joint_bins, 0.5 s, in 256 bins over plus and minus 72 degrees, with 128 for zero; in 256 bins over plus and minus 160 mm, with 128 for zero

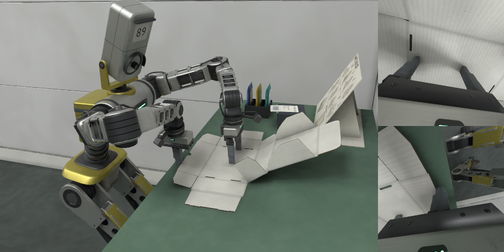R joints 116 40 -105 134 -74 68 3, 284 -79 24, 0 17 -99, -100 5 1, 0. L joints 106 21 -103 93 -78 81 -109, 455 49 15, 6 0 -100, 1 -100 0, 100. Torso joints 229. Base. Camera 750 -1189 661, -33 86 -39, 94 34 -4

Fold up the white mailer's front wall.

135 141 131 139 112 119 124 1 128 128 128 128 128 128 128 232 128 128 128 128
